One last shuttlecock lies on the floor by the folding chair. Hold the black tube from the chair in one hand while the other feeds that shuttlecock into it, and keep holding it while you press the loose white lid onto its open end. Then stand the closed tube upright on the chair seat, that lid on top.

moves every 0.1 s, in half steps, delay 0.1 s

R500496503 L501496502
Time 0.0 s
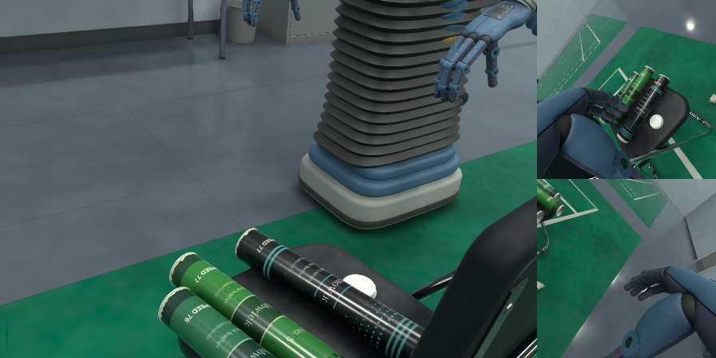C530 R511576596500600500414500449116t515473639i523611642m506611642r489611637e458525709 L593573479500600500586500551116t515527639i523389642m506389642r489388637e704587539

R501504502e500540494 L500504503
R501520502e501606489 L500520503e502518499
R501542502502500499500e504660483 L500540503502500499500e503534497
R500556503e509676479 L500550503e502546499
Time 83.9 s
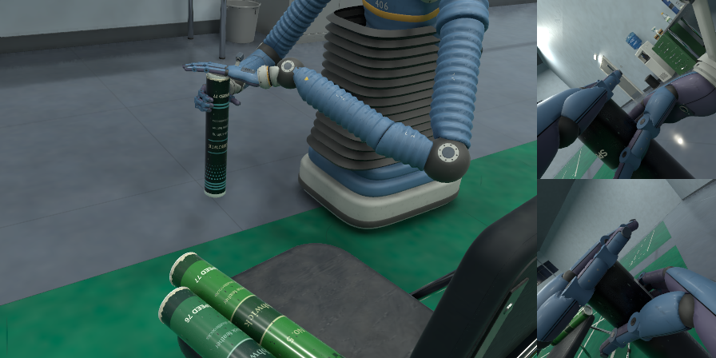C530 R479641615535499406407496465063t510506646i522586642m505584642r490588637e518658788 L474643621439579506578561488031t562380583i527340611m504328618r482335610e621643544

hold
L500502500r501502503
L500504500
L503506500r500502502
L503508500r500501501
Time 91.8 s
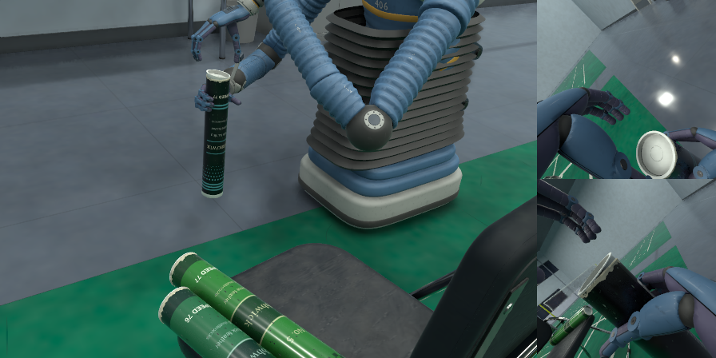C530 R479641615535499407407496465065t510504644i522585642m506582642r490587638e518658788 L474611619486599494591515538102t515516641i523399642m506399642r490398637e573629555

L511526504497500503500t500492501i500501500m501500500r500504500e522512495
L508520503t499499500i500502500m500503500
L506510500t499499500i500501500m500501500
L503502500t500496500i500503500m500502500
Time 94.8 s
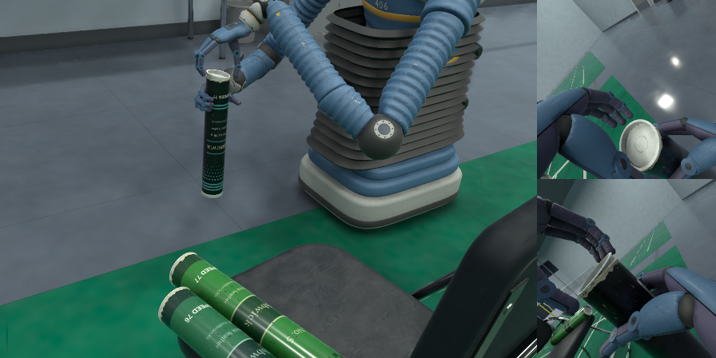C530 R479641615535499407407496465065t510504644i522585642m506583642r490587637e518658788 L475621619484599496591516538086t515511642i525410642m506410642r490404637e580634554

Lt500499501i499505500m500504501
Lt500499500i499505500m500504500
Lt500499500i500504500m500504500
Li500504500m500504500
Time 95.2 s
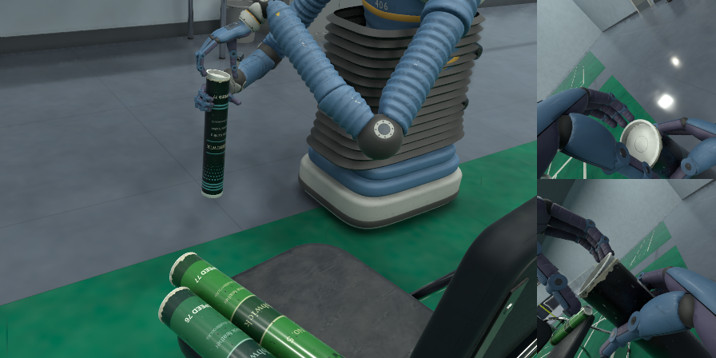C530 R479641615535499407407496465065t510504644i522585642m506583642r490587637e518658788 L475621619484599496591516538080t515511644i524417642m506415642r490404637e580634554

Li500504500m500504500
Lt500499500i499504500m500504500
Lt500499500i499504500m500504500
Lt500499500m500504500
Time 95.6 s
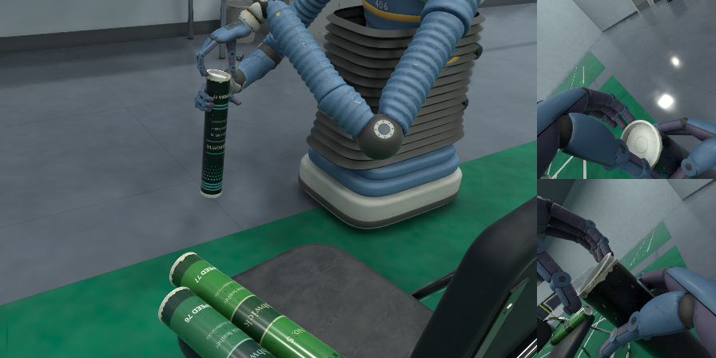C530 R479641615535499406407496465065t510504644i523585642m506583642r490588637e518658788 L475621619484599496591516538074t515510644i524420642m506420642r490404637e580634554

Lt500499500
Lt500499500m500504500
Lt500499500
Lt500499500
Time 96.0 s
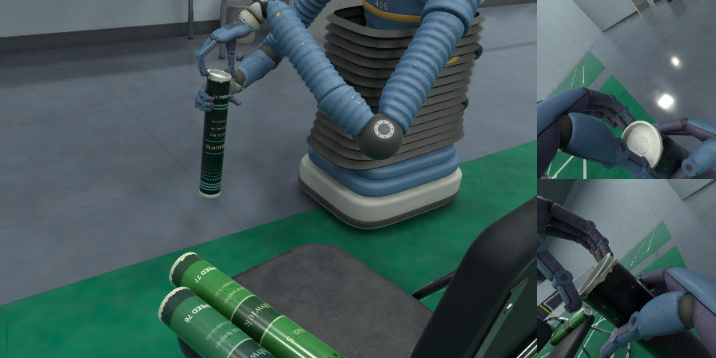C530 R479641615535499406407495465065t509504644i523584642m506583642r490588637e518659788 L475621619484599496591516538071t515508644i524422643m506422643r490404637e580634554

Rt504522502i498483497r500495499 Lt500499500
Lt500499500
Lt500498500
hold
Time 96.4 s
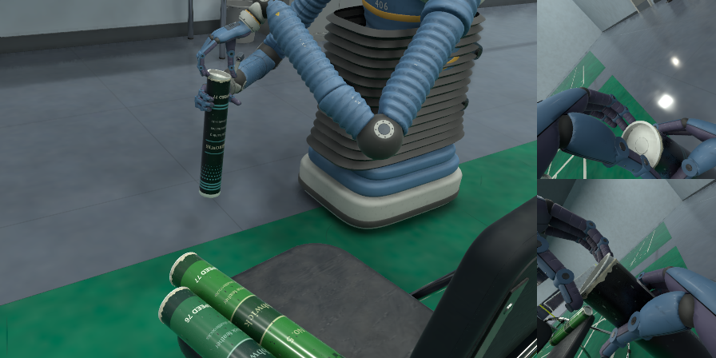C530 R479641615535499406407495465064t509504644i522584642m506583642r490588637e518659788 L475621619484599496591516538070t515507644i524422643m506423643r490404637e580634554

hold
L503496500502500499500t500498499
hold
L500496500502500496500
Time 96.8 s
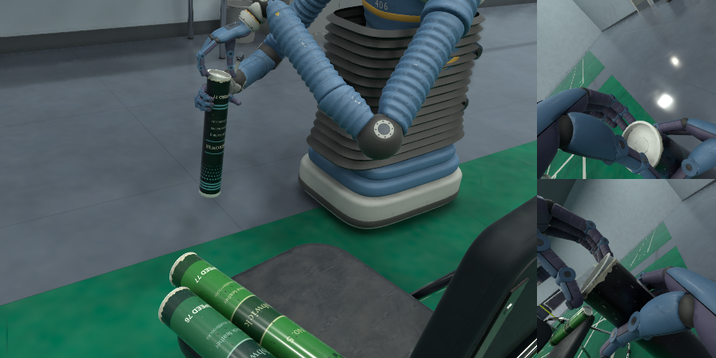C530 R479641615535499406407495465064t510504644i522584642m506583642r490588637e518659788 L475621619485599496591515538068t516505643i524422643m506423643r490404637e580634554

L500494500502500496500t501497500i500502500
L500494500503500495500t501496500
L502494499502500493500t501496500
L502494499502500493500t501494501
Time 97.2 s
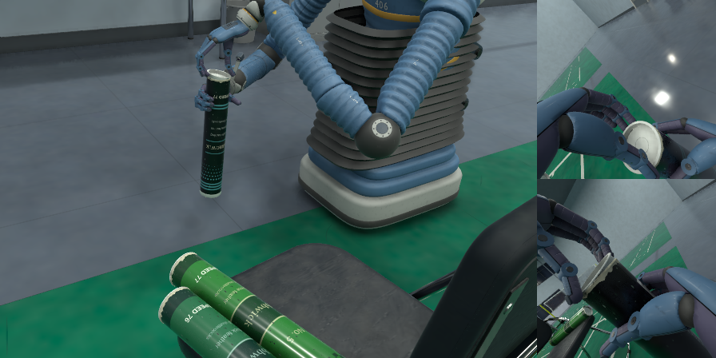C530 R479641615535499406407495465064t510504644i522584642m506583642r490588637e518659788 L474621619489599498592511539065t516503642i524422643m506423643r490404637e579634555

L500494500502500496500t501494501
L500496500502500496500
L502496499
Lt500498500
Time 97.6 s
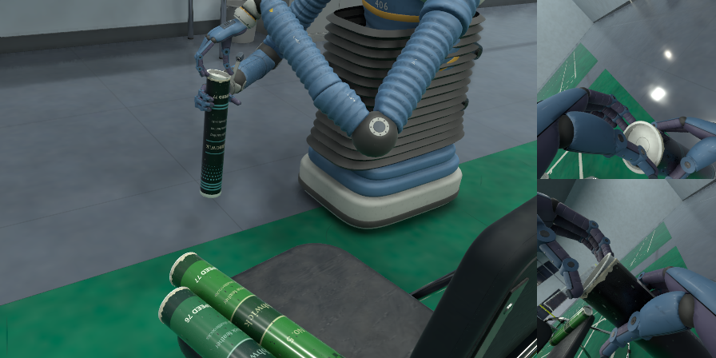C530 R479641615535499406407495465064t510504645i522584642m506583642r490588637e518659788 L474620619492600499592507539061t517498643i524422643m506423643r490404637e577633556

Lt500500499
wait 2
Lt500502501i500496500m500496500
Li500495500
Li500495500m500496500
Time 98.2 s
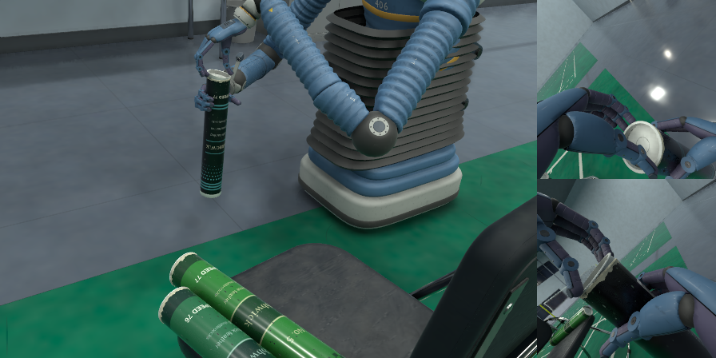C530 R479641615535499406407495465064t510504645i522585642m506583642r490588637e518659788 L474620619493600499592507539062t517498644i524420643m506421643r490404637e577633556

Lt500501501i500499500m500497500
Lt500501501i500501500m500499500
Lt500501501i500502500
Lt499501500
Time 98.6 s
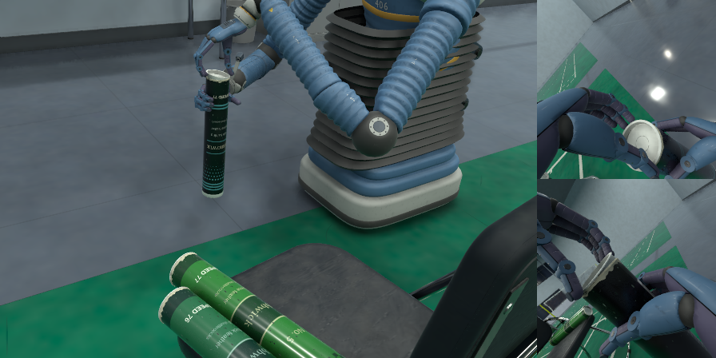C530 R479641615535499406407496465064t511505645i522585642m506583642r490588637e518658788 L474620619492600499592507539067t517499645i524418643m506417643r490404637e577633556

Lt499501500
Lt500501500
Lt500501500
Lt500501500
Rt501522502 Lt500501500
Lt498505496i499493499m500494499r500507500
Lt498507496i499490499m500490499r500503500
Lt499506497
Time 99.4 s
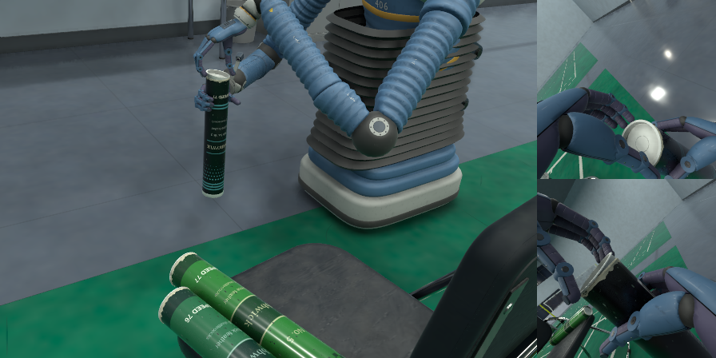C530 R479641615535499406407496465063t511506645i522585642m506583642r490588637e518658788 L474620619492600499592507539076t515505643i523414642m506414643r490408637e577633556

Li500496500
Lm500499500
Rt500520501i500481498m500492499
hold
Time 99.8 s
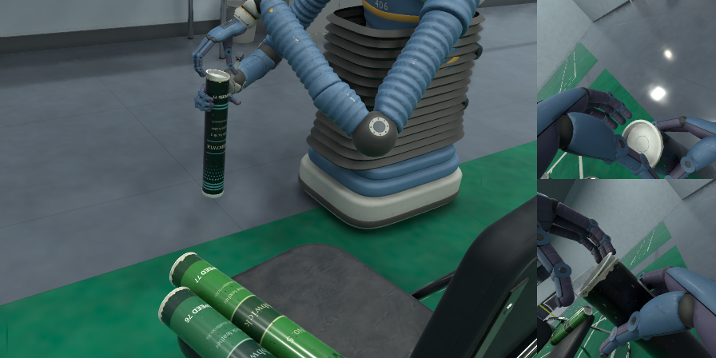C530 R479641615535499406407496465063t511506645i522585642m506583642r490588637e518658788 L474620619492600499592507539086t515509641i523408642m506408642r490407637e577633556

hold
hold
hold
L503498500500500503500
L503498500497500505500
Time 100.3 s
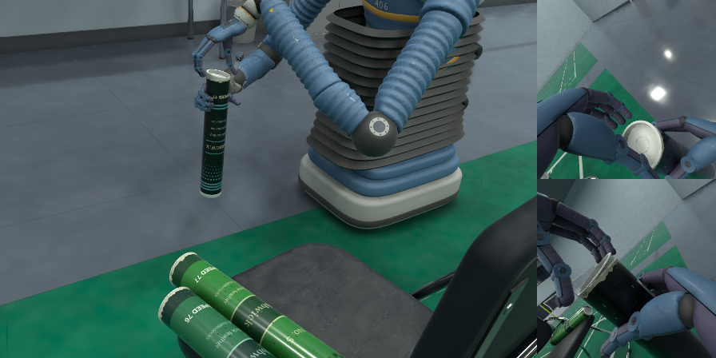C530 R479641615535499406407496465063t509506645i523585642m506583643r490588637e518658788 L474620619492600499592507539086t515509641i523408642m506408642r490407637e577633556

L503500500497500508500
L504500502496500511500
L504502502496500511500
L504500502497500508500e512500492
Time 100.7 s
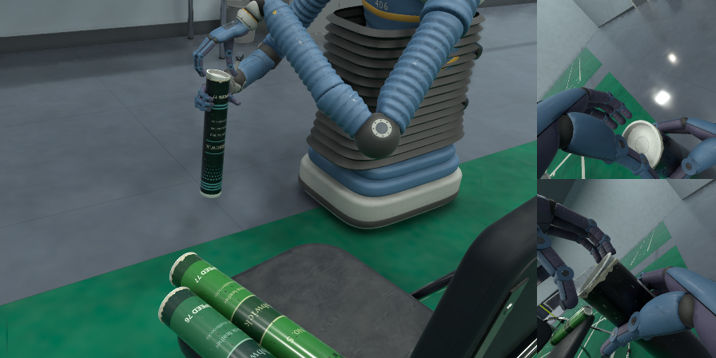C530 R479641615535499407407496465063t509506645i523585642m506583643r490588637e518658788 L474621619487599497591513539086t515509641i523408642m506408642r490407637e579634555

hold
hold
Rt502520501m500493498
L502496499
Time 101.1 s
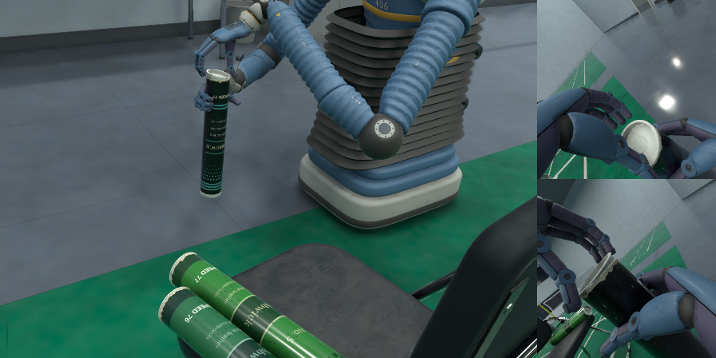C530 R479641615535499406407496465063t509506645i523585642m506583643r490588637e518658788 L474621619483598495591517538086t515509641i523408642m506408642r490407637e580634554

hold
hold
Lt500502503i500497500m500497500r500497500
L502498499500500503500t500503501i500495500m500495500r500495500
L503498500498502504500t500505499i500495500
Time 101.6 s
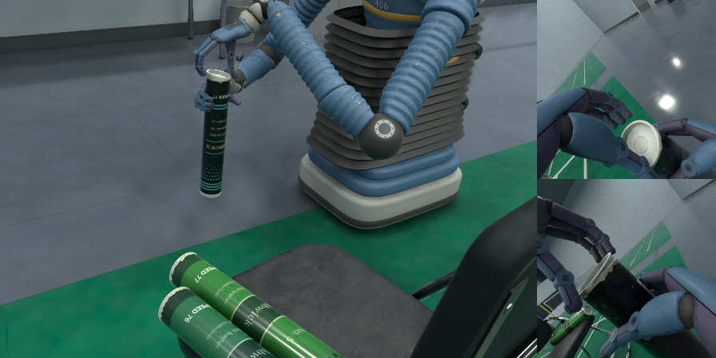C530 R479641615535499407407496465064t509505645i523585642m506583642r490588637e518658788 L474621619483598495591517538088t515509644i523406642m506406642r490405637e580634554

Rt503521502i499482497 L504500502497502508500t500504497
L507504502496502514500t500502499
L507506502494502518500
L507506502493504519500
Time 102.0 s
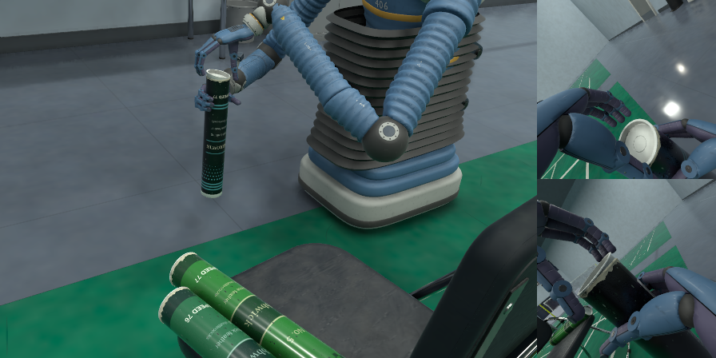C530 R479641615535499407407496465063t510505645i522585642m506582642r490588637e518658788 L475622619476597493590525537095t515513643i523403642m506403642r490402637e583635553

L508508501491504521500
L508508501493502519500
L507508502494502518500
L507504502495502515500
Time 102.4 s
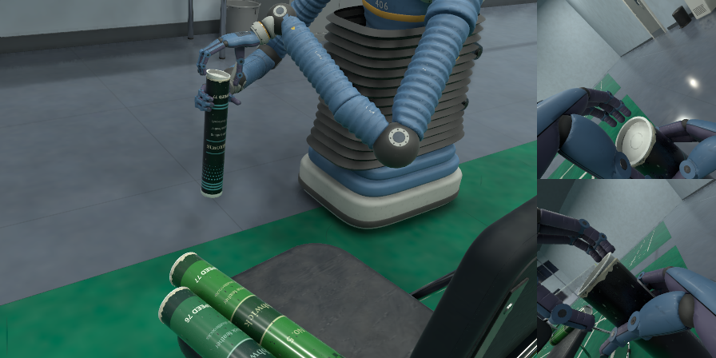C530 R479641615535499406407496465063t510505645i522585642m506582642r490588637e518658788 L475624619462592488586540533097t515515642i523403642m506403642r490402637e590638551

L506502500496502511500
hold
hold
hold
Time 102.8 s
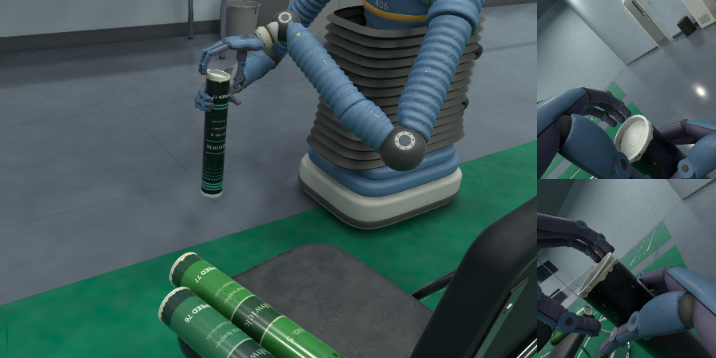C530 R479641615535499407407496465063t510505645i522585642m506582642r490588637e518658788 L475625619456589486583546531097t515515642i523403642m506403642r490402637e595640551

Lt500497500i500504500m500504500r500504500
Lt500497502i500507500m500507500r500507500
Lt500491500i500510500m500510500r500505500
Lt500491500i500505500m500505500r500505500
Lt500496498i500504500m500504500r500505500
Lt500501499
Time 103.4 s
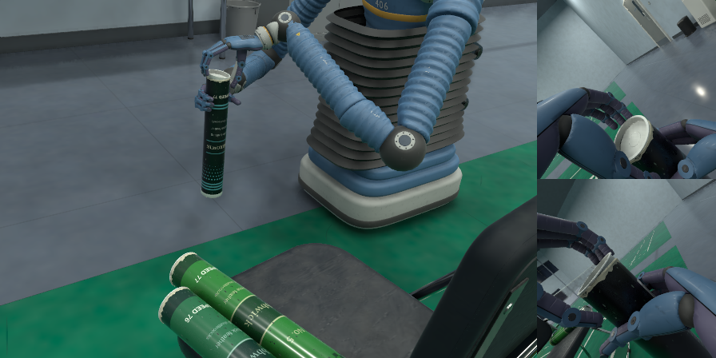C530 R479641615535499407407496465063t510505645i522585642m506582642r490588637e518658788 L475625619456589486583546531078t515506642i523412642m506412642r490409637e595640551

hold
Lt501496499i500501500
Lt500498502i500502500m500501500r500503500
Lt500493504i500506500m500503500r500506500
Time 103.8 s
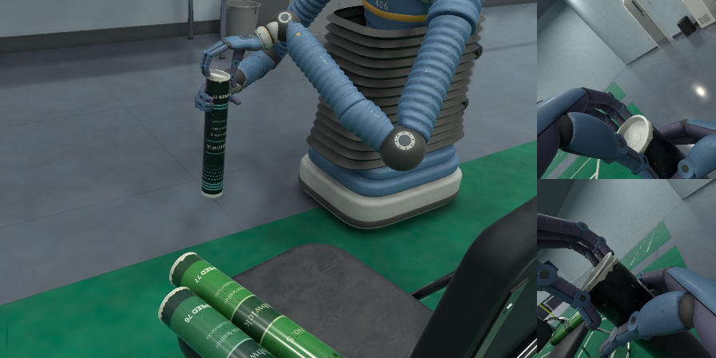C530 R479641615535499407407496465063t511505645i522585642m506582642r490588637e518658788 L475625619456589486583546531081t515509641i523412642m506413642r490413637e595640551

Lt500488504i499509499m500505499
hold
Lt500491501i499508499m500505499
Rt501521502
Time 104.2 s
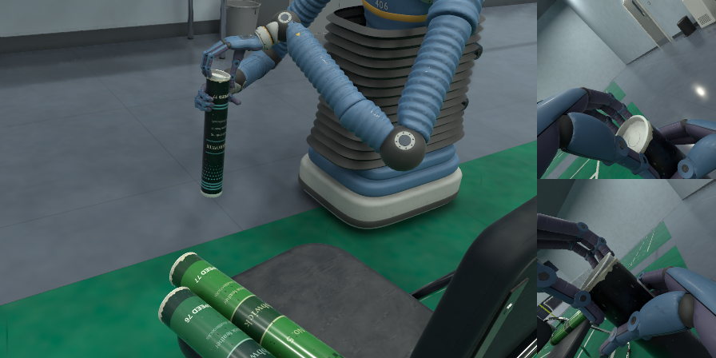C530 R479641615535499407407496465063t511505645i522585642m506582642r490588637e518658788 L475625619456589486584546531075t514505644i523415642m506415642r490418637e595640551

hold
Lm500504499
Rt500518501r500494500
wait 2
L502496499500500500500e498494494
